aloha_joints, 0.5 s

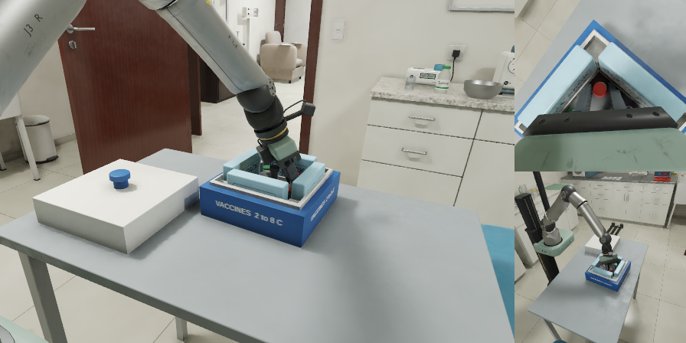R joints 1 41 -13 93 -15 28 52, 653 -174 859, 28 -32 -91, -76 -66 0, 31. Torso joints 467. Camera -23 -378 1190, 84 37 -40, 41 -91 3
[0.017, 0.715, -0.234, 1.631, -0.268, 0.480, 0.905, 0.28, 0.467]

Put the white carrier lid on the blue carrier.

[0.017, 0.536, -0.168, 1.705, -0.305, 0.577, 0.853, 0.33, 0.467]
